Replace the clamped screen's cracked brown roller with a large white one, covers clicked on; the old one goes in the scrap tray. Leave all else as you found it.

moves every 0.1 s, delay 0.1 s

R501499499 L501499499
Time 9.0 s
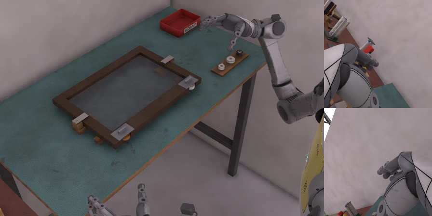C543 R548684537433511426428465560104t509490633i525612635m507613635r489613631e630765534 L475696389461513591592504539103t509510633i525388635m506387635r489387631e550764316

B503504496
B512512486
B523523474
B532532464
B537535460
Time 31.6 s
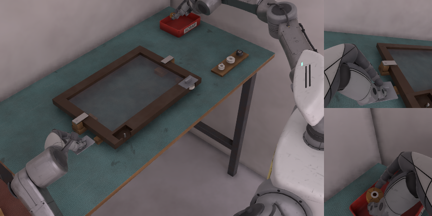C543 R517730650431571517523500597016t515528634i516574635m507547571r489545563e608682557 L440721452550567555574500432000t517460635i517440635m507451568r489453561e472736347

Rt500505499 Lt499492498
R501501498t500505499 Lt499492498
R501506498t500505499 Lt499492498
R500514498t500505499 Lt499491498
R500520498t499505499 Lt499491498
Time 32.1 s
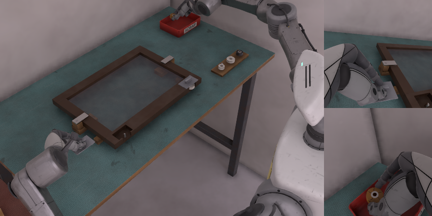C543 R517731650431571516523500597016t515528634i516574635m507547572r489545564e608682557 L440721452550567555574500432000t517460635i517440635m507451568r489453561e472736347

R500521498t499505499 Lt499491497
R501516498500500500500t499505499 Lt499492497
R501510498t499505499 Lt499492497
R501503498t499505499 Lt499492498i501508498
Rt499505499 Lt499492498
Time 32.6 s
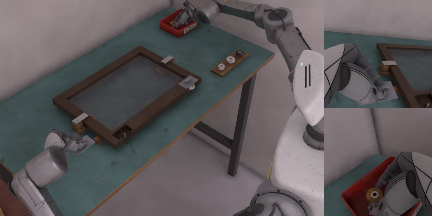C543 R517741650431571516523500597016t515528634i516574635m507547572r489545564e606687557 L440721453550567555574500432000t517460635i517440635m507451568r489453561e472736347

Rt499505499 Lt499492498
Rt499505499 Lt499491497
Rt499505499 Lt499491497
Rt499504499i500496499 Lt499491497
R500499498t500501500i500499500 Lt499492497
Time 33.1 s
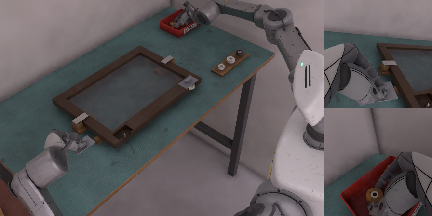C543 R517741650431571516523500597016t515528634i517574635m507547572r489545564e606688557 L440721452550567555574500432000t517460635i517440635m507451568r489453561e472736347

R500500498t500499500i500501500 Lt499492497
Lt499492497
R501496498t500499500i500501500 Lt499491498
R501489498t500499500i500501500 Lt499491498
R501481498t499497500i500503500 Lt500491498
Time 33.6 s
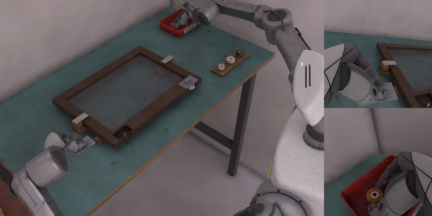C543 R517741650431571516523500597019t515527634i516576635m507547572r489545564e607687557 L440721453550567555574500432000t517460635i517440635m507451568r489453561e472736347

R502470496t499493500i500506500m500500502r500499502 Lt500492497
R505462492t498490500i500509500m500499505r500499504 Lt500492497
R516467480500498498500t499491500i500508500m500500506r500499505e525471498 Lt500492497
R527477468500495496500m500500505r500500504 Lt500492498
R534488461499494495500m500500503 Lt500492498
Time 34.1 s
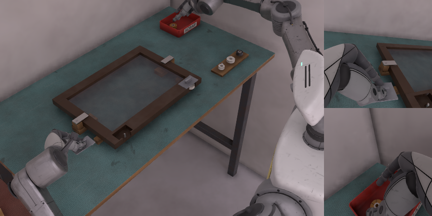C543 R520727647432571516522499598033t513517634i516585635m507547577r489544568e614677556 L440721453550567555574500432000t517460635i517440635m507451568r489453561e472736347

R536496458499493495500m500500502r501500502 Lt500492498
R535499458499492495500 Lt500491497
R535499457498492494500 Lt500491497
R536499457498493494500 Lt500492497
R536499457499493495500 Lt500492498
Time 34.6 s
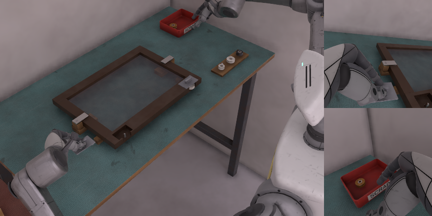C543 R539724625437577508511498599036t513515634i516587635m507547580r490544571e640665550 L440721452550567555574500432000t517460635i517440635m507451568r489453561e472736347

R535499457499492495500 Lt500492498
R535499458498492494500 Lt500492498
R535499458498492494500 Lt500491497
R535499458499492494500 Lt500492497
R534501459499492494500 Lt500492497
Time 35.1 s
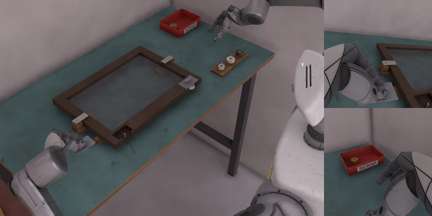C543 R560724600445583500497498600036t513515634i516587635m507547580r490544571e664654535 L440721452550567555574500432000t517460635i517440635m507451568r489453561e472736347

R531504462498493495500e525490477 Lt500492498
R525511470498495497500e518495483 Lt500492498
R519517477 Lt500492498
R512519484499499499500 Lt500491497
R507516490 Lt500491497
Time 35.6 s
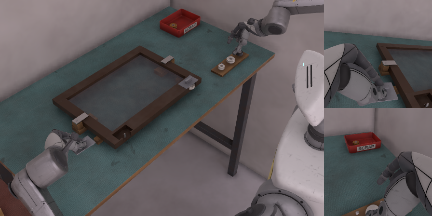C543 R573729585450586495489500599036t513515634i516587635m507547580r490544571e672651526 L440721452550567555574500432000t517460635i517440635m507451568r489453561e472736347

R504510495 Lt500492497
Lt500492498
Lt500492498
R500498498 Lt500492498
R500499498t500501500i500498500 Lt500491497
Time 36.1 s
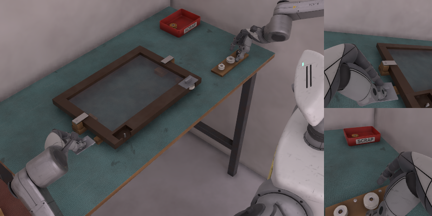C543 R575734582450587494488500599036t513515634i516587635m507547580r490544571e672651526 L440721452550567555574500432000t517460635i517440635m507451568r489453561e472736347

R497502499t501504500i500495500 Lt500491497
R495506500 Lt500492497
R496508500501500500500i500495500 Lt500492498
R498509499t500502500i500495500 Lt500492498
R499509499t501502500i500495500 Lt500492498
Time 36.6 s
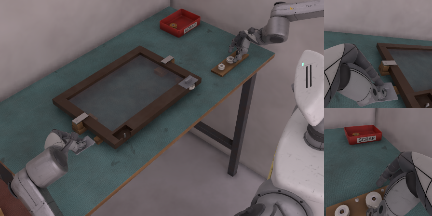C543 R573737583450587494488500599030t513518634i516582635m507547580r490544571e671652528 L440721453550567555574500432000t517460634i517440635m507451568r489453561e472736347

R500508499t501503500i500495500 Lt500491497
R501504499t501504500i500495500 Lt500491497
Rt501504500i500495500 Lt500492497
Rt501504500i500495500 Lt500492498
Rt501504500i500495500 Lt500492498
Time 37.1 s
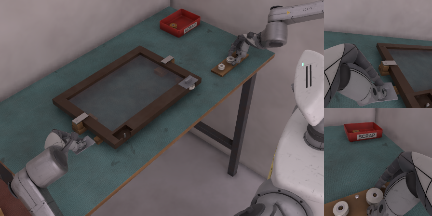C543 R573740583450587494488500599021t514523634i517574636m507547580r490544571e669653530 L440721452550567555574500432000t517460634i517440635m507451568r489453561e472736347

Rt501504500i499500500 Lt500492498
R500498498t501504500 Lt500491497
R500493498t500501500i500495499 Lt500491497
R500486499t500504499i501490498m500500499r500500498 Lt500492497
R500479498t500508498i502486497m500500496r500500497 Lt500492498
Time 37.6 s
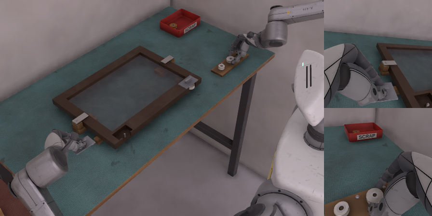C543 R573738583450587495488500599018t515526634i516573636m507547580r490544571e670652529 L440721453550567555574500432000t517460635i517440635m507451568r489453561e472736347

R498472495t501511498i502487497r500500497 Lt500492498
R491465490t501513497m500500497r500500497 Lt500492498
R484461484500499502500t501513497m500500497r500500497e505500496 Lt500491497
R473471475499499504500t501513497m500500497r500500497e499505504 Lt500492497
R465484468499500506500t500512498m500500497r500500497 Lt500492497
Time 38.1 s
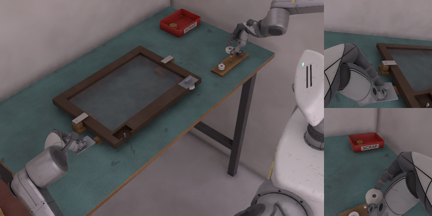C543 R569724579450586495488499599017t515526634i517570636m507547575r490544567e673650525 L440721452550567555574500432000t517460635i517440635m507451568r489453561e472736347

R460493465499500507500t500512498m500500497r500501497 Lt500492498
R459494465499500508500t500512498m500500497r500501497 Lt500492498
R460494465499500507500t501513497m500500497 Lt500492498
R460495464499500507500t501513497m500501497r499501498 Lt500491497
R460495464499499507500t501513497 Lt500491497
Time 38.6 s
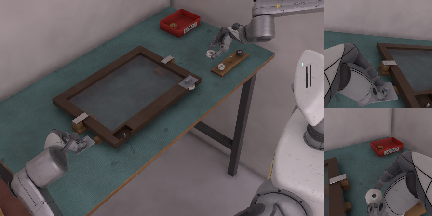C543 R545718559439579493488500599017t515526634i517571636m507547570r490545562e661655537 L440721452550567555574500432000t517460635i517440635m507451568r489453561e472736347

R460495464499499507500t500512497r499501499 Lt500492498
R461496463499500507500t500512498r500501499 Lt500492498
R461497462500500507500t500512498 Lt500492498
R462498461500500506500t501512497e442510522 Lt500492497
R463499460t501513497 Lt500492497
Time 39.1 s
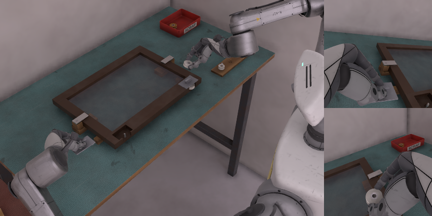C543 R523716540429570492488500599017t515526634i517571636m507548568r489546560e636660550 L440721452550567555574500432000t517460635i517440635m507451568r489453561e472736347

R464499458500500499500t501512497 Lt500492497
R465500457501500495500t500512497 Lt500492498
R466501457501500493500t500512497e421506501 Lt500492498
R467502456501500493500t501512497e421504493 Lt500492498
R468503455501500493500t501512498e423504486 Lt500491498
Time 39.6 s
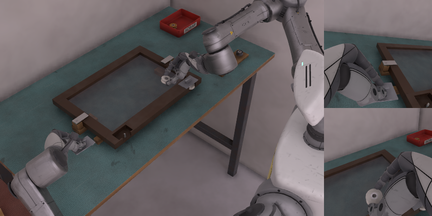C543 R505716520432573492488500599017t515526634i517571636m507548568r489546560e605664554 L440721452550567555574500432000t517460635i517440635m507451568r489453561e472736347

R469503455501500493500t501512498e426503479 Lt500491497
R469503455501500493500t501512498 Lt500492497
R469503455501500493500t501513497 Lt500492497
R469504455501500494500t501513497 Lt500492498
R470504457501500494500t501513497 Lt500492498
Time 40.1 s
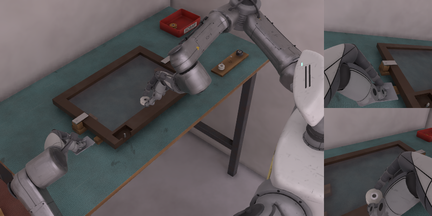C543 R487719496443582494488500599017t515526634i517571636m507548568r489546560e566665543 L440721452550567555574500432000t517460634i517440635m507451568r489453561e472736347

R475507464501499495500t501512497e459500468 Lt500492498
R481509473500499496500t501512497e471492472 Lt500492497
R487514481t501512497e479498479 Lt500492497
R491517487500500500500t501512498 Lt500492498
R493518492t501512498 Lt500492498
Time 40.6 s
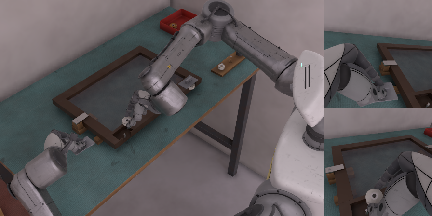C543 R474724478450587494488500599017t515526634i517571636m507548568r489546560e544664527 L440721452550567555574500432000t517460634i517440635m507451568r489453561e472736347

R495515494t501512497 Lt500492498
R499509497t501513497 Lt500491497
Rt501512497 Lt500491497
Rt501512498 Lt500492498
Rt501512498 Lt500492498
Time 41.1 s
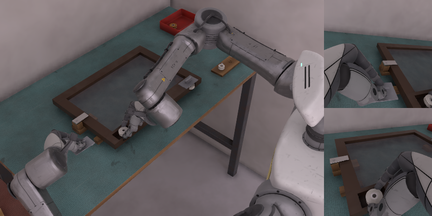C543 R472731475450587495488499599017t515526634i517571636m507548568r489546560e541668524 L440721452550567555574500432000t517460635i517440635m507451568r489453561e472736347

R501499500t501512497 Lt500492498
Rt501513497 Lt500492497
R502499501t501513497 Lt500492497
R502499502t501512497 Lt500492497
R502500502t501512497 Lt500492498
